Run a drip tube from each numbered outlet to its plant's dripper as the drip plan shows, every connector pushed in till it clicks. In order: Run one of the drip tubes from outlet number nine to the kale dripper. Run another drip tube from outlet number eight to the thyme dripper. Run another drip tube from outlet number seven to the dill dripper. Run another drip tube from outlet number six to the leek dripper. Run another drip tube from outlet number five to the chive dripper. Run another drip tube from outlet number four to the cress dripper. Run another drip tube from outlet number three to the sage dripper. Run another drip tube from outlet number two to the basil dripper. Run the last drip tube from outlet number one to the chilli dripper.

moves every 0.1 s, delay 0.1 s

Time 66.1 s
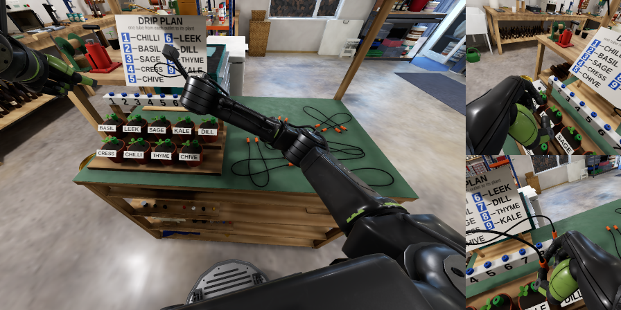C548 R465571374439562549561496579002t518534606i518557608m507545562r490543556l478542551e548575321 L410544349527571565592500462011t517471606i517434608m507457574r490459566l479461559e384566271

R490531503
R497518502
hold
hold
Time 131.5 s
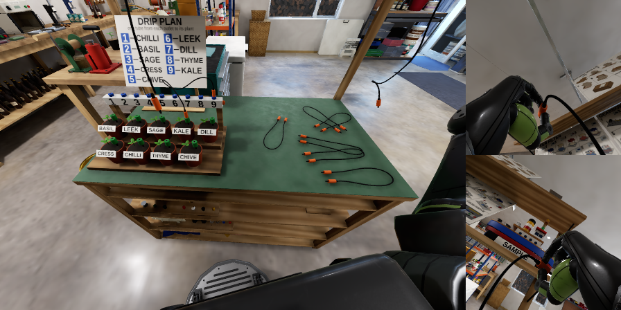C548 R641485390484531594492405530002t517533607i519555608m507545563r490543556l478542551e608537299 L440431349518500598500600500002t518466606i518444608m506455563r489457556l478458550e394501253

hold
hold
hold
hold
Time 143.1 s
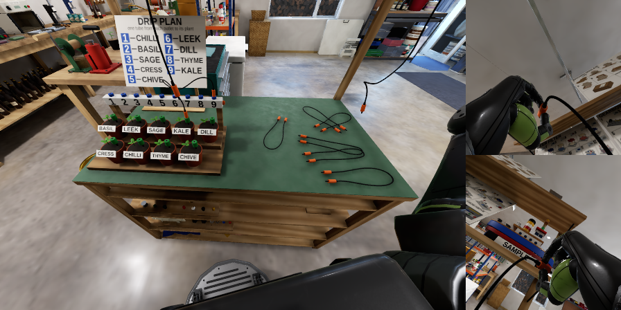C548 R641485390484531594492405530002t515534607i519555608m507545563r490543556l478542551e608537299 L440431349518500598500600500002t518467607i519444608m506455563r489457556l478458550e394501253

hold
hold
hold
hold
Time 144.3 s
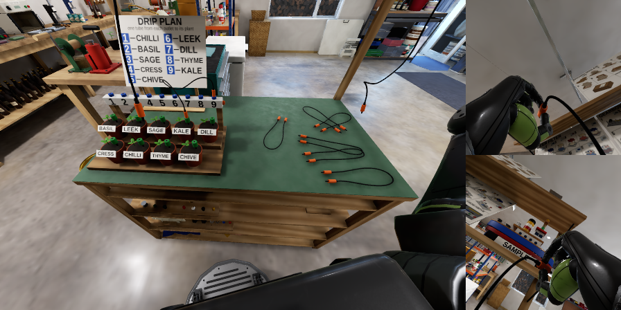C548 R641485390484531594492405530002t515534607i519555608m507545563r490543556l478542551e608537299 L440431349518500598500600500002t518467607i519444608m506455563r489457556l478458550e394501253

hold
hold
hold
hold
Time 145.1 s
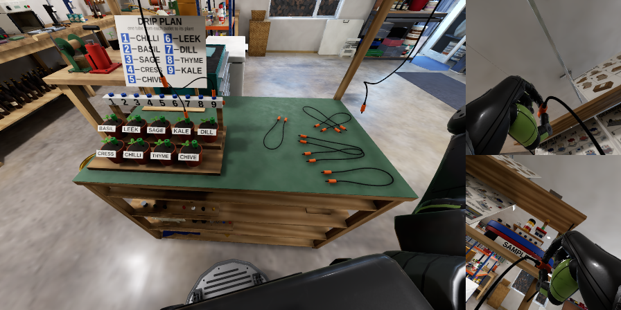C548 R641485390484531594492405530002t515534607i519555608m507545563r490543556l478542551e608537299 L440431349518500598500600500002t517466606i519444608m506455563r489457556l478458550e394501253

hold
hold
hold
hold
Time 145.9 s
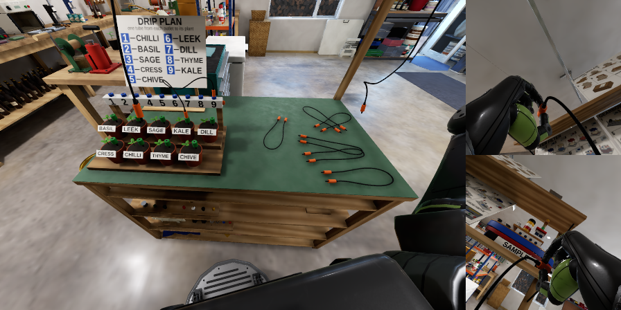C548 R641485390484531594492405530002t515534607i519555608m507545563r490543556l478542551e608537299 L440431349518500598500600500002t517466606i519444608m506455563r489457556l478458550e394501253

hold
hold
hold
Lt501496498
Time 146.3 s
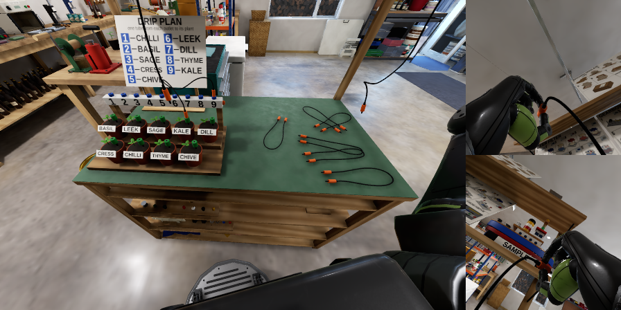C548 R641485390484531594492405530002t515534607i519555608m507545563r490543556l478542551e608537299 L440431349518500598500600500002t517466606i519444608m506455563r489457556l478458550e394501253

hold
hold
hold
hold
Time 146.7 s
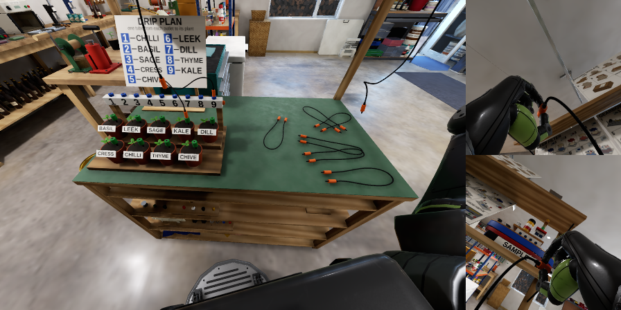C548 R641485390484531594492405530002t515534607i519555608m507545563r490543556l478542551e608537299 L440431349518500598500600500002t517466606i519444608m506455563r489457556l478458550e394501253

hold
hold
hold
hold
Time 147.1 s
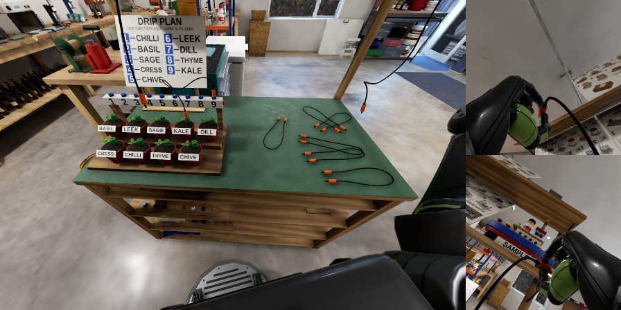C548 R641485390484531594492405530002t515534607i519555608m507545563r490543556l478542551e608537299 L440431349518500598500600500002t517466606i519444608m506455563r489457556l478458550e394501253

hold
hold
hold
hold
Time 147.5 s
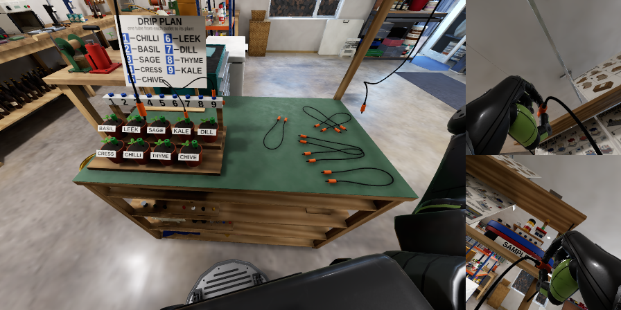C548 R641485390484531594492405530002t515534607i519555608m507545563r490543556l478542551e608537299 L440431349518500598500600500002t517466606i519444608m506455563r489457556l478458550e394501253

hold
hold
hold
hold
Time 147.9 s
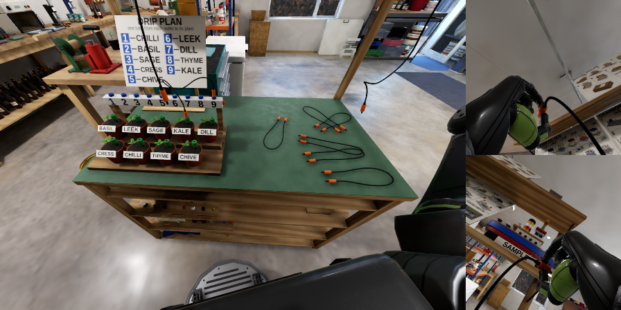C548 R641485390484531594492405530002t515534607i519555608m507545563r490543556l478542551e608537299 L440431349518500598500600500002t517466606i519444608m506455563r489457556l478458550e394501253

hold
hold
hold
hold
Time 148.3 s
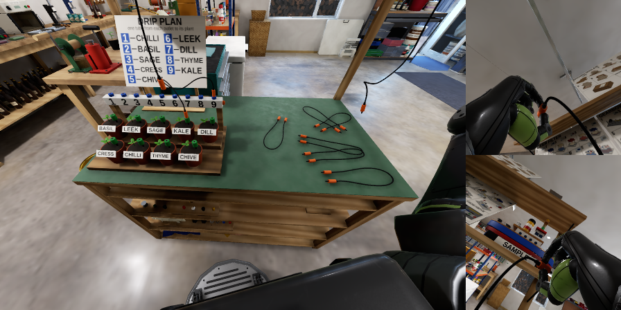C548 R641485390484531594492405530002t515534607i519555608m507545563r490543556l478542551e608537299 L440431349518500598500600500002t517466606i519444608m506455563r489457556l478458550e394501253

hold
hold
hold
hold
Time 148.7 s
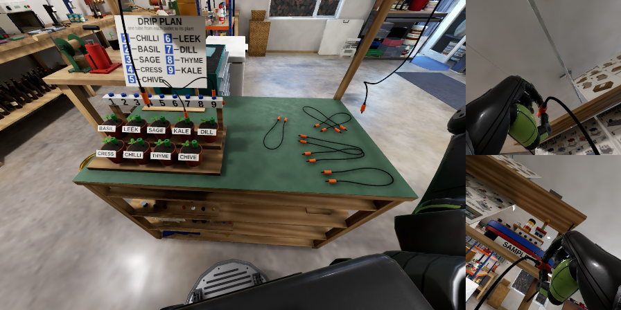C548 R641485390484531594492405530002t515534607i519555608m507545563r490543556l478542551e608537299 L440431349518500598500600500002t517466606i519444608m506455563r489457556l478458550e394501253

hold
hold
R494499498 Lt502496498i501506496
R489499498
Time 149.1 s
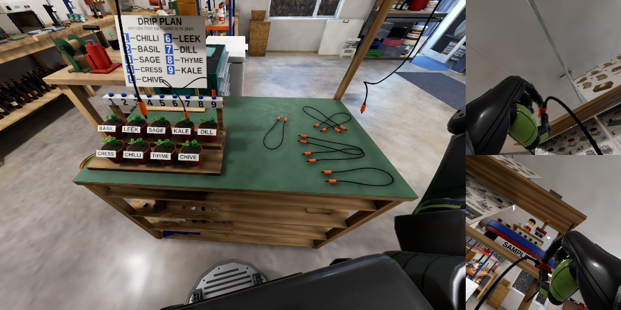C548 R641485390484531594492405530002t515534607i519555608m507545563r490543556l478542551e608537299 L440431349518500598500600500002t517466606i519444608m506455563r489457556l478458550e394501253

R485499499
R483498499
R480498499
R478498499
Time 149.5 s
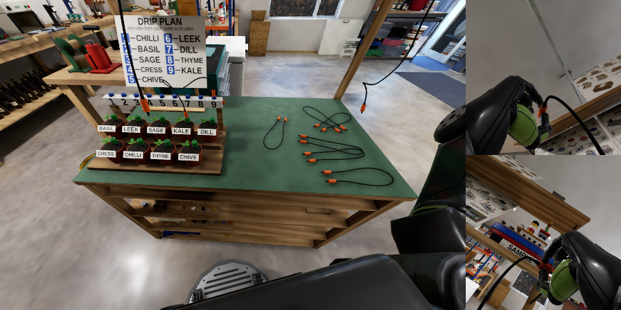C548 R634485390485531594492405530002t515534607i519555608m507545563r490543556l478542551e608545301 L440431349518500598500600500002t518466606i519444608m506455563r489457556l478458550e394501253

R474499499
R469499499
R463499499
R458498500
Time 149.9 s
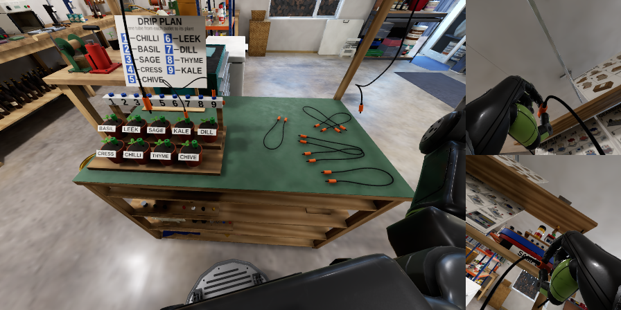C548 R624485390485531594492405530002t515534607i519555608m507545563r490543556l478542551e607551301 L440431349518500598500600500002t518466606i519444608m506455563r489457556l478458550e394501253

R452498500
R448499500499500500500
R446500499
R446500498499499500500
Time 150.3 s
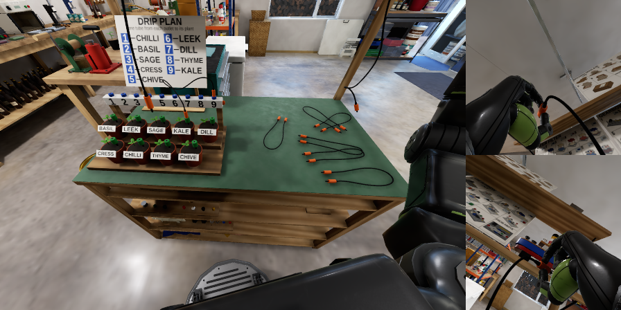C548 R604485391485531594492405530001t515534607i519555608m507545563r490543556l478542551e605558303 L440431349518500598500600500002t518466606i519444608m506455563r489457556l478458550e394501253

R446501498498499500500
R445502497497500499500
R445502496497500499500
R446502496497500499500
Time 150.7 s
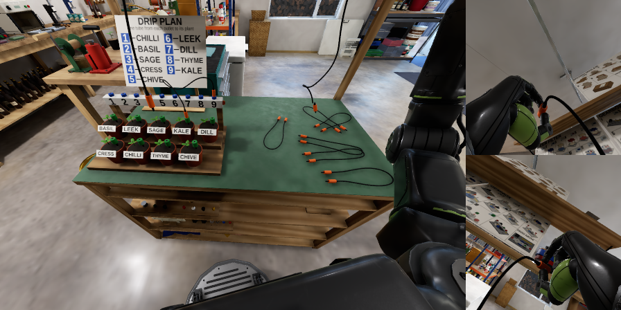C548 R581486391485534593492406533001t515534607i519555608m507545563r490543556l478542551e599561308 L440431349518500598500600500002t518466606i519444608m506455563r489457556l478458550e394501253

R446503495497500499500
R446504495496500499500
R447504495496500499500
R450504494496501498500
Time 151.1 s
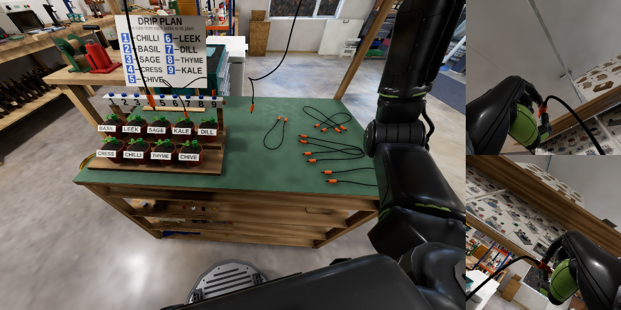C548 R557489390485539591491408538001t515534607i519555608m507545563r490543556l478542551e589561315 L440431349518500598500600500002t518466606i519444608m506455563r489457556l478458550e394501253

R454505495496501498500
R458506495497500499500
R463509496497500500500
R467510496497500499500 L500499498
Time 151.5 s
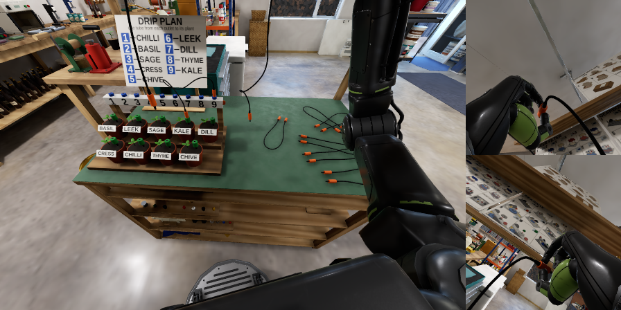C548 R537492389487544589489410543001t515534607i519555608m507545563r490543556l478542551e577559320 L440431349518500598500600500002t518466606i519444608m506455563r489457556l478458550e394501253

R472512496498500499500
R477514496499500500500
R482517497499500500500e496511500
R487518498
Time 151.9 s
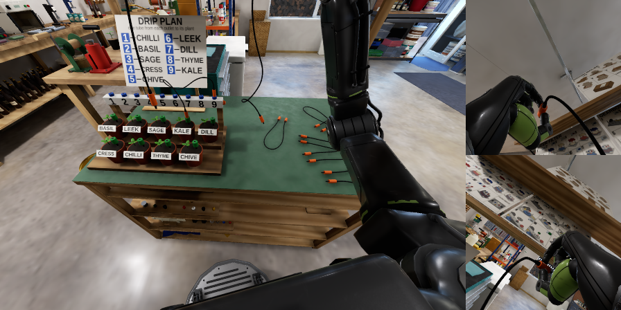C548 R524498388488547587489412546001t515534607i519555608m507545563r490543556l478542551e570561322 L440431348518500598500600500002t518466606i519444608m506455563r489457556l478458550e394501253

R492518498499500500500
R495517498
R496516498
R497514498
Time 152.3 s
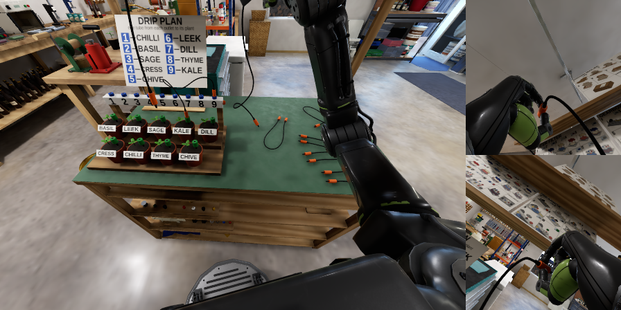C548 R519506387488548587489412547001t515534607i519555608m507545563r490543556l478542551e570566321 L440431348518500598500600500002t518466606i519444608m506455563r489457556l478458550e394501253

R498513499
R498512498
R498511498
R498509499
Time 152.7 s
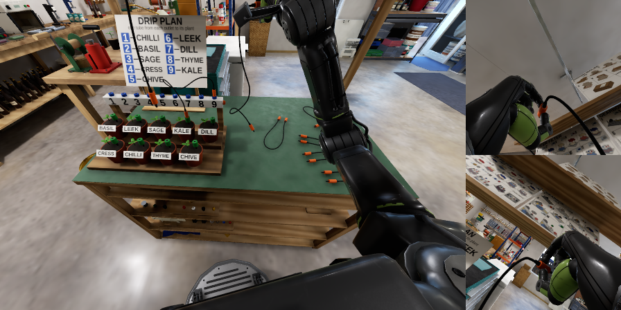C548 R518512387487548587489412547001t515534607i519555608m507545563r490543556l478542551e570571320 L440431348518500598500600500002t518466606i519444608m506455563r489457556l478458550e394501253

R499505499
hold
hold
hold
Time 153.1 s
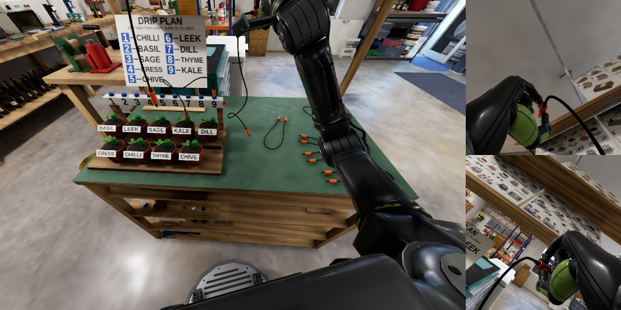C548 R517515387488548587488412547001t515534607i519555608m507545563r490543556l478542551e570574320 L440431349518500598500600500002t518466606i519444608m506455563r489457556l478458550e394501253

hold
R501499499
R502499499
hold
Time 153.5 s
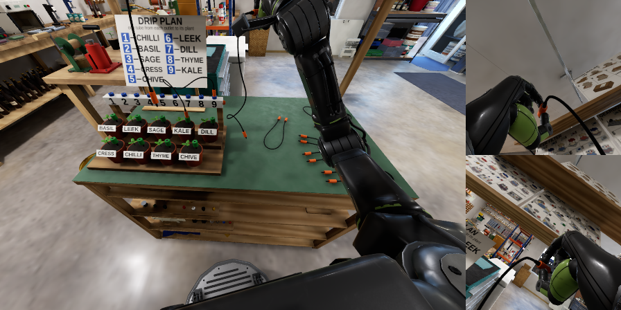C548 R518515387488548587488412547001t515534607i519555608m507545563r490543556l478542551e571574320 L440431349518500598500600500002t518466606i519444608m506455563r489457556l478458550e394501253

hold
hold
hold
R501499499
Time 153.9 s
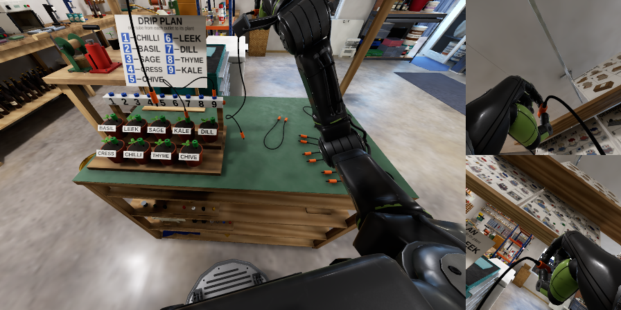C548 R518515387488548587489412547001t515534607i519555608m507545563r490543556l478542551e571574319 L440431349518500598500600500002t518466606i519444608m506455563r489457556l478458550e394501253

hold
hold
hold
hold
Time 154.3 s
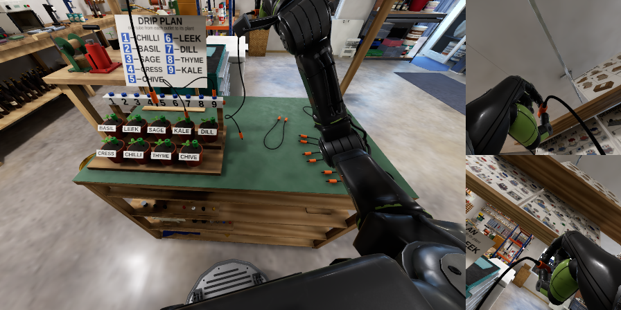C548 R518515387488548587488412547001t515534607i519555608m507545563r490543556l478542551e571574319 L440431349518500598500600500002t518466606i519444608m506455563r489457556l478458550e394501253

hold
hold
hold
hold
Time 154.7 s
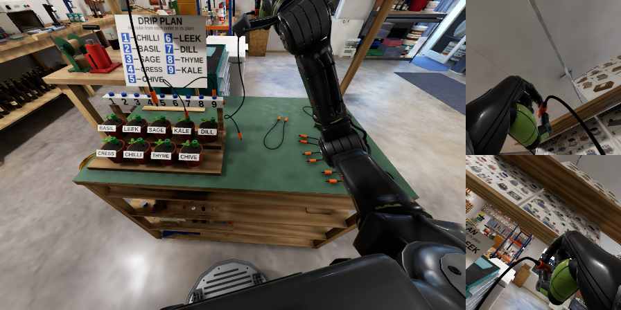C548 R518515387488548587488412547001t515534607i519555608m507545563r490543556l478542551e571574319 L440431349518500598500600500002t518466606i519444608m506455563r489457556l478458550e394501253

hold
hold
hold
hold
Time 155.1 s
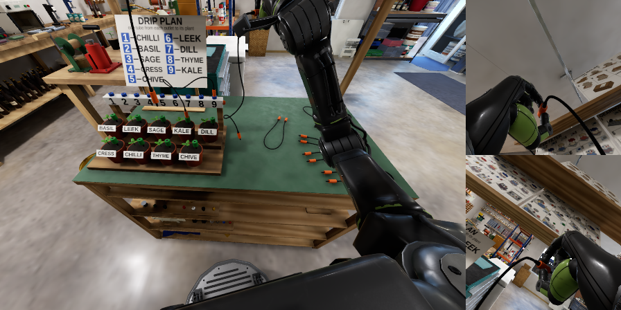C548 R518515387488548587488412547001t515534607i519555608m507545563r490543556l478542551e571574319 L440431349518500598500600500002t518466606i519444608m506455563r489457556l478458550e394501253

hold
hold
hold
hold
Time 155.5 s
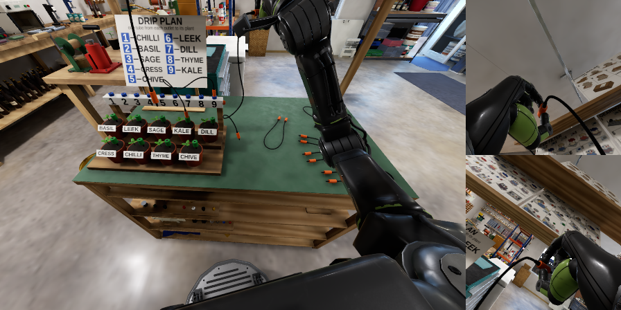C548 R518515387488548587488412547001t515534607i519555608m507545563r490543556l478542551e571574319 L440431349518500598500600500002t518466606i519444608m506455563r489457556l478458550e394501253

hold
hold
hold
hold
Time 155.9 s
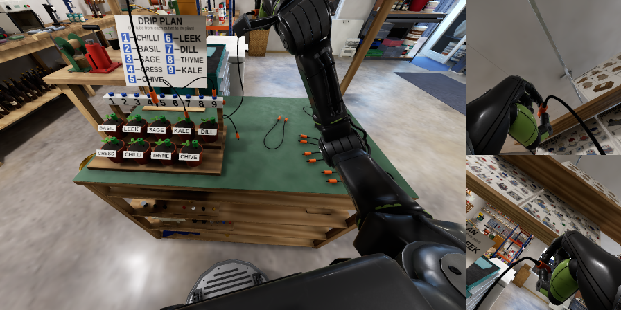C548 R518515387488548587488412547001t515534607i519555608m507545563r490543556l478542551e571574319 L440431349518500598500600500002t518466606i519444608m506455563r489457556l478458550e394501253

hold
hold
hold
Lt499496498
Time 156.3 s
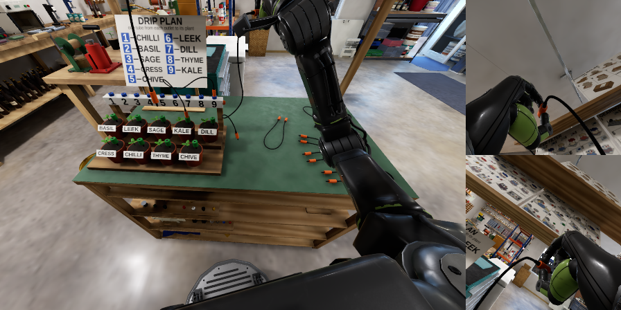C548 R518515387488548587488412547001t515534607i519555608m507545563r490543556l478542551e571574319 L440431349518500598500600500002t518466606i519444608m506455563r489457556l478458550e394501253

hold
hold
hold
hold
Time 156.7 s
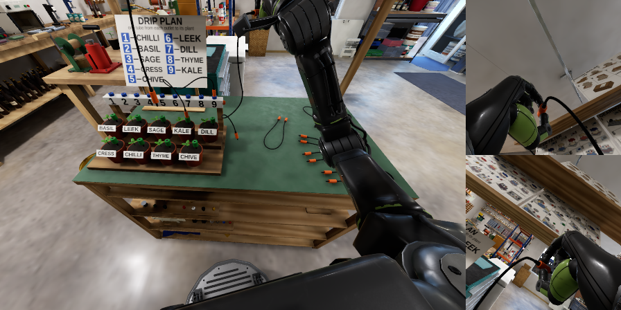C548 R518515387488548587488412547001t515534607i519555608m507545563r490543556l478542551e571574319 L440431349518500598500600500002t517466606i518444608m506455563r489457556l478458550e394501253

hold
hold
R504505498499500499500
R508511498498501499500
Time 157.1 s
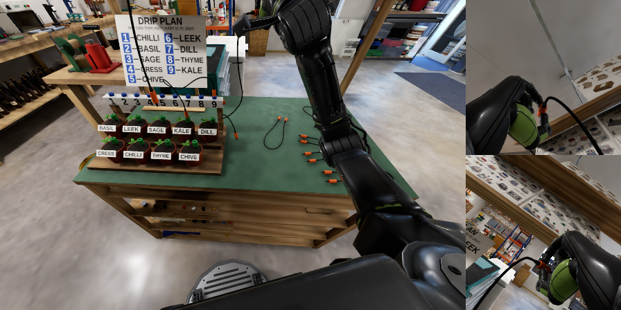C548 R518515387488548587488413547001t515534607i519555608m507545563r490543556l478542551e571574319 L440431349518500598500600500002t517466606i518444608m506455563r489457556l478458550e394501253

R511516498496501499500
R514520497495500499500
R518528495493501497500
R521536493491502496500
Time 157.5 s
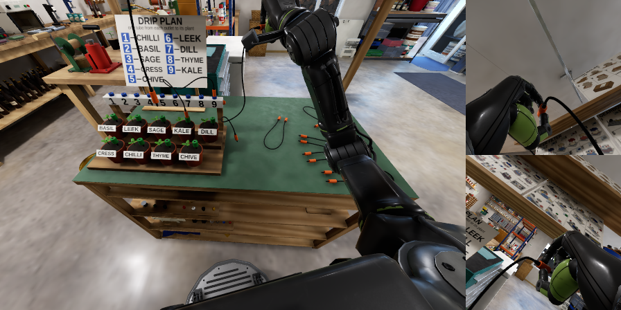C548 R523524386489554583487416553001t515534607i519555608m507545563r490543556l478542551e575577317 L440431349518500598500600500002t517466606i518444608m506455563r489457556l478458550e394501253

R520542490489502496500e524514485
R517544486488502496500t501512494i503487490
R513545483487502495500
R510545481486502494500 Lt501496498i501507497
